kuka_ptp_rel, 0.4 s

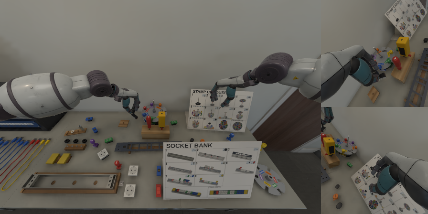R joints 135 74 -115 118 -98 50 -158, 658 -324 1084, -1 0 -100, 90 43 -1, 35, tips 21 30 153, 34 86 155, 9 86 154. L joints 103 60 -86 119 66 -55 31, 670 169 1012, 0 0 -100, -83 55 0, 16, tips 22 -39 153, 34 -73 154, 9 -76 155. Torso joints 486. Base. Head 0 42. Camera 196 0 1457, 74 0 -67, 0 -100 0

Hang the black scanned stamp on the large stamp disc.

R: PTP_REL {A1 0.04, A2 -0.03, A3 0.02, A4 0.04, A5 -0.03, A6 0.05, A7 0.08}
R: GRIP(35.3)
L: PTP_REL {A1 0.86, A2 -11.42, A3 0.06, A4 -9.56, A5 5.90, A6 1.36, A7 -10.13}
L: GRIP(0.9)
L: SET_thumb({thumb_x -1.0, thumb_y 0.5, thumb_z 0.4})
